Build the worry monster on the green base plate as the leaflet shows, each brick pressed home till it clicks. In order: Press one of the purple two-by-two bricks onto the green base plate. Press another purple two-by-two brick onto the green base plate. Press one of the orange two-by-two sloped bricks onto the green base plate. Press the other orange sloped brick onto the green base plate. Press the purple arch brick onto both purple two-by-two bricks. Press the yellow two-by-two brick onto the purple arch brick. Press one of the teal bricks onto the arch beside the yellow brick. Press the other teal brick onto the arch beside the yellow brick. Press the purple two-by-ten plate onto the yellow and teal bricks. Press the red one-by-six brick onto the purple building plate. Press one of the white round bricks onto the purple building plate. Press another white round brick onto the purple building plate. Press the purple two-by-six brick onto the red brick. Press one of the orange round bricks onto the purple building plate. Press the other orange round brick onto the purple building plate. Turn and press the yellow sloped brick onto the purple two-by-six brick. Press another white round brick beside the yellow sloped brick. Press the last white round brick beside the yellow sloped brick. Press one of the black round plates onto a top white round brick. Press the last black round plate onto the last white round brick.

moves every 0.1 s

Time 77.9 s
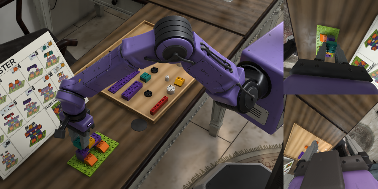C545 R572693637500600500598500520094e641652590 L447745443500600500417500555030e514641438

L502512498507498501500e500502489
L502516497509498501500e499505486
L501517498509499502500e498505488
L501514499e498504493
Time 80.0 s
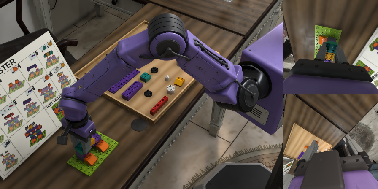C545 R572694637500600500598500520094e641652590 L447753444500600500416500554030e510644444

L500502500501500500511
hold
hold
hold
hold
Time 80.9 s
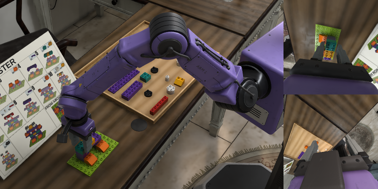C545 R572693637500600500598500520094e641652590 L447751444500600501416499554041e512642444

L521478537500501500500
L530486554
L536494563500502500500
L538500569500503499500e525486537
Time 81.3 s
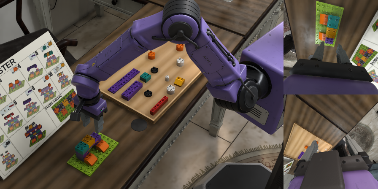C545 R572693637500600500598500520094e641652590 L457745462499600501417499555041e519636451

L540502570500503499500
L540504570500503499500
L540506570500503500500
L540508570500503500500
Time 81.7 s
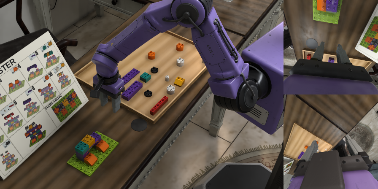C545 R572693637500600500598500520094e640652590 L470746485500600500419500558041e527633464

L540510571500504499500
L539510571e520504537
L539510571501504499500e521506537
L539509571501503500500
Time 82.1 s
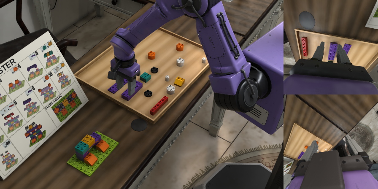C545 R572693637500600500598500520094e640652590 L483748508500600500421500561041e533634476

L540509571501503500500
L538510568
L535510563500502500500
L529512552
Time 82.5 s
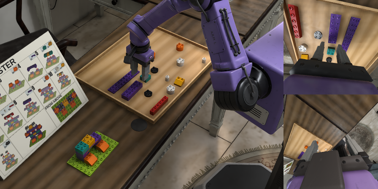C545 R572693637500600500598500520094e641652590 L495751530500600499422500563041e540639488

L522513539501502499500e502512515
L513514523501501499500e495509508
L505513511
L501511504
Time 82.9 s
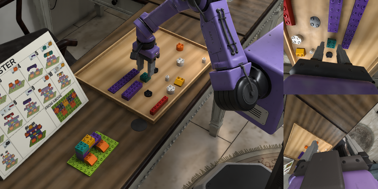C545 R572693637500600500598500520094e640652590 L499755538500600500423500564041e540642493

L500508501
hold
hold
hold
hold
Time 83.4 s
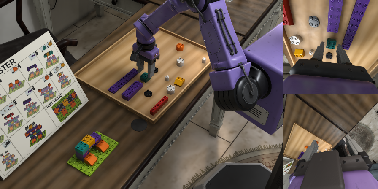C545 R572693637500600500598500520094e640652590 L500756538500600500423500564041e539643493

L500508500
L500515501
L500519501
L499518501
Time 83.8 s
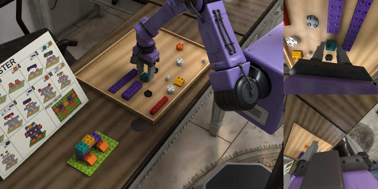C545 R572693637500600500598500520094e640652590 L500760538500600500423500564041e538645495

L499512500
L500506500500500500460
hold
L500501500
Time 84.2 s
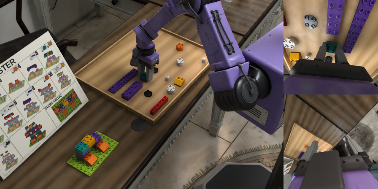C545 R572693637500600500598500520094e640652590 L499763538500600500423500564030e537647496

hold
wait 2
L500490500
L499480497
L493469486
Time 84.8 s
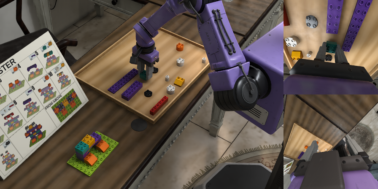C545 R572694637500600500598500520094e640652590 L499759538500600500423500564030e538645495

L485467470
L475472452500499500500
L468480439500498500500e491478463
L464488432500497500500
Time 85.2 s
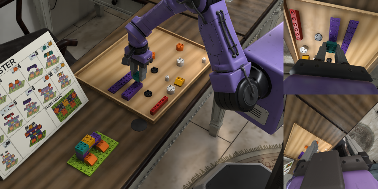C545 R572693637500600500598500520094e640652590 L493750525500600501423500563030e536637484

L463491429499496500500
L462492429499496500500
L462491428499496500500
L462492428499496500500e487493462
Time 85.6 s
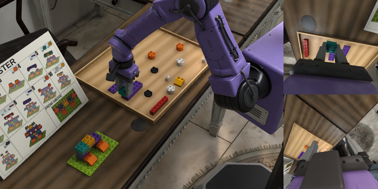C545 R572694637500600500598500520094e641652590 L480747502500600501420500560030e531633471

L462491428e488495463
L462492428499497501500e488497465
L462492429499497501500e488499464
L463492431499496501500e488502466
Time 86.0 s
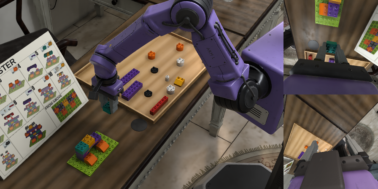C545 R572693637500600500598500520094e641652590 L466743476500600501418500557030e526632458

L466494435e488504468
L472498446499498500500e488505475
L479503459e489506482
L487508476
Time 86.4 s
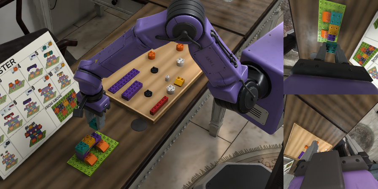C545 R572693636500600500598500520094e641652590 L457742459500600500416500555030e521634449

L493511489
L498510497
L499507499
hold
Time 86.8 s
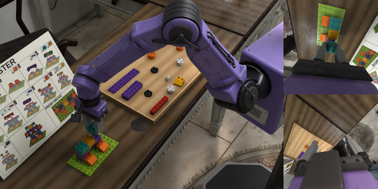C545 R572694637500600500598500520094e641652590 L456745457500600500416500555030e519636448

hold
hold
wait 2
L499507502498499499500
L498513503495499499500
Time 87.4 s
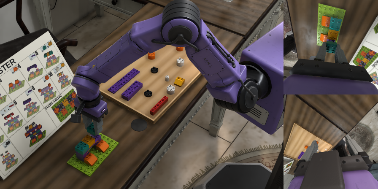C545 R572693637500600500598500520094e641652590 L456745457500600500416500555030e519636448

L498517503492499498500
L499517503491500498500
L500514501
L501510500
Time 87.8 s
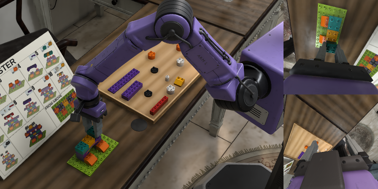C545 R572694637500600500598500520094e641652590 L456751458503599490416508554030e515639455

L501506498
L501504496
L501503496506500501500
L500504497511500502500
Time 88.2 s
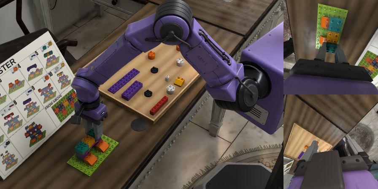C545 R572694637500600500598500520094e641652590 L456752457502600493416506554030e515640455

L500506498511500502500
L500508499
L501510499
L501511500
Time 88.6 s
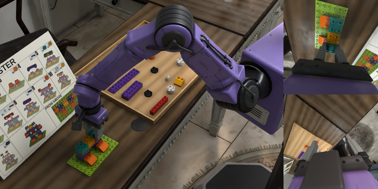C545 R573693636500600500598500520094e641652590 L456753457500600501416499554030e514639447

hold
L501509499
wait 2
L501506499
L501503499
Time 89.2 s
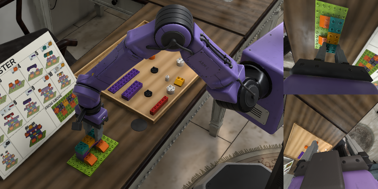C545 R573694637500600500598500520094e641652590 L456753457500600500416500554030e514640448

L501502499
L501502499500500500511
hold
L500501500500500500500
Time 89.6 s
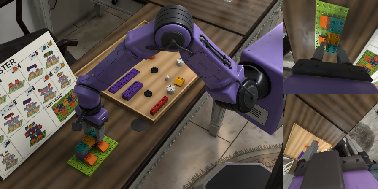C545 R572694637500600500598500520094e640652590 L456753457500600500416500554041e514639448

hold
hold
hold
L500491501
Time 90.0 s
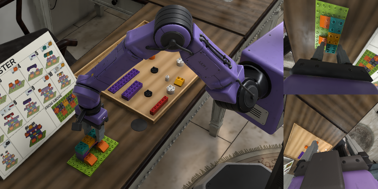C545 R572693637500600500598500520094e640652590 L456753457500600500416500554041e514639448

L501482505
L506476521
L512478540500501500500
L517487560500502500500e517490532
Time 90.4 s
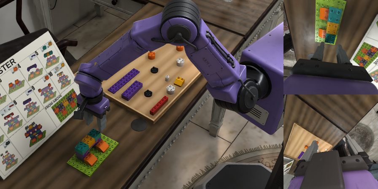C545 R572693636500600500598500520094e640652590 L458746464500600501416500555041e519636450

L521496571500503500500e514495539
L522504576500503500500
L523507578500503500500
L522509578500503500500
